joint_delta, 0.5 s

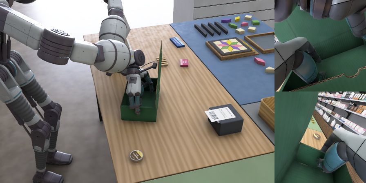R joints 99 32 -115 88 55 -107 157, 723 -304 59, 12 -29 -95, -7 -96 28, 0, tips 21 47 151, 24 71 153, 9 56 80. L joints 97 14 -121 96 11 -71 128, 732 -111 30, 37 -15 -92, -93 -12 -36, 18, tips 23 -33 151, 22 -88 155, 9 -54 93. Torso joints 524. Base. Camera 916 -1383 941, -14 80 -58, 99 15 -4

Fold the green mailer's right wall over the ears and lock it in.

R496486491485489492495500t501522491i505474489m500500500 L485492490478478502510541t493541500i500500500m500500501 T497 B500500500
